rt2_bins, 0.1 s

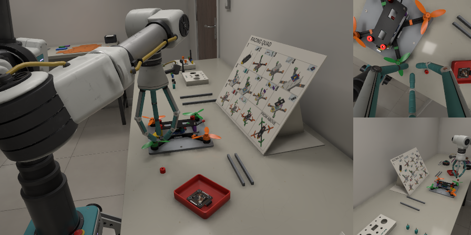R 464 -211 77, 1 1 -100, 6 -100 -1, 23, tips 0 -18 200, 16 9 200, -15 9 199. Base. Camera 468 -860 428, 7 90 -42, 99 -11 -8

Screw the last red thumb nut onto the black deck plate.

0 128 115 122 127 128 90 221 128 128 128 128 128 128 128 128 128 128 128 128
